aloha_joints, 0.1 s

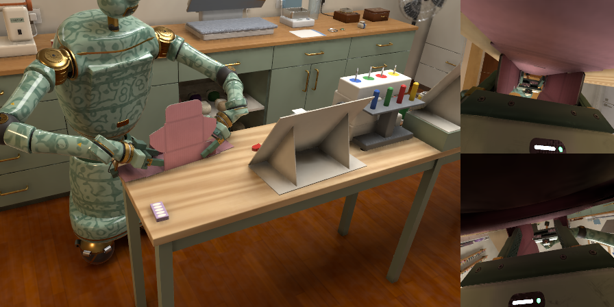R joints 80 58 -76 104 -62 42 -78, 564 -127 786, 18 88 -43, -98 20 0, 66. L joints 83 30 -71 80 140 -70 130, 588 11 783, -15 -85 -50, 99 -17 0, 104. Torso joints 137. Base. Camera 1482 -847 1515, -55 65 -52, 74 67 5
[1.456, 0.531, -1.240, 1.399, 2.452, -1.227, 2.272, 0.94, 1.395, 1.018, -1.335, 1.818, -1.084, 0.734, -1.354, 0.60, 0.137, 0.000, 0.000, 0.000]

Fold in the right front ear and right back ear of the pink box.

[1.452, 0.522, -1.240, 1.395, 2.451, -1.228, 2.261, 0.90, 1.395, 1.020, -1.330, 1.813, -1.078, 0.759, -1.377, 0.60, 0.137, 0.000, 0.000, 0.000]
